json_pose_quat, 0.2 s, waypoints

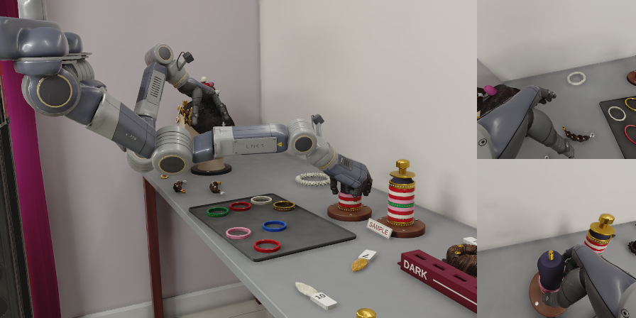R 778 -132 826, 25 50 -83, 89 -45 0, 41, tips 16 7 125, 15 83 125, 6 43 68, -10 41 61, -21 40 55. L 474 221 982, 16 -30 -94, -88 -48 0, 96, tips 15 12 123, 21 -106 124, 4 -106 125, -13 -107 122, -28 -104 102. Base. Camera 228 -1309 1209, 21 95 -22, 98 -22 -3
{"right": {"position": [0.778, -0.132, 0.826], "rotation": [0.153, -0.816, -0.500, -0.247], "gripper": 0.041, "thumb": [0.016, 0.007, 0.125], "index": [0.015, 0.083, 0.125], "middle": [0.006, 0.043, 0.068], "ring": [-0.010, 0.041, 0.061], "little": [-0.021, 0.040, 0.055]}, "left": {"position": [0.474, 0.221, 0.982], "rotation": [0.088, 0.848, -0.502, 0.149], "gripper": 0.096, "thumb": [0.015, 0.012, 0.123], "index": [0.021, -0.106, 0.124], "middle": [0.004, -0.106, 0.125], "ring": [-0.013, -0.107, 0.122], "little": [-0.028, -0.104, 0.102]}, "base": [0.000, 0.000, 0.000]}

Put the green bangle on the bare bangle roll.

{"right": {"position": [0.777, -0.132, 0.827], "gripper": 0.045, "thumb": [0.015, 0.006, 0.125], "index": [0.015, 0.088, 0.125], "middle": [0.006, 0.043, 0.071], "ring": [-0.010, 0.041, 0.062], "little": [-0.021, 0.040, 0.056]}}
